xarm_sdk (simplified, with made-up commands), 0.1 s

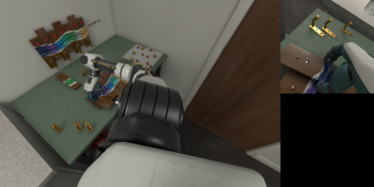R 356 -453 46, -17 10 -98, 40 91 2, 52, tips 15 10 124, 24 77 126, 6 78 126, -10 43 56, -22 42 51. Base. Head -79 54. Camera 6 -77 685, 11 -57 -81, -98 -20 0
arm.set_servo_cartesian([356.0, -453.1, 46.2, 178.6, -11.2, 156.4])
arm.set_gripper_position(461)
arm.move_thumb(14.7, 10.4, 123.9)
arm.move_index(23.7, 77.4, 125.7)
arm.move_middle(6.0, 77.6, 125.6)
arm.move_ring(-10.3, 43.0, 56.0)
arm.move_little(-22.1, 41.8, 50.6)
base.move(0.0, 0.0, 0.0)
head.move(-78.6, 53.9)

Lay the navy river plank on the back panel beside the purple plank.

arm.set_servo_cartesian([355.5, -453.8, 54.3, 178.3, -11.2, 156.4])
arm.set_gripper_position(605)
arm.move_thumb(14.7, 1.4, 123.9)
arm.move_index(23.7, 90.4, 125.7)
arm.move_middle(6.0, 89.6, 125.6)
arm.move_ring(-10.3, 42.0, 58.0)
arm.move_little(-22.1, 40.8, 51.6)
head.move(-78.4, 53.9)
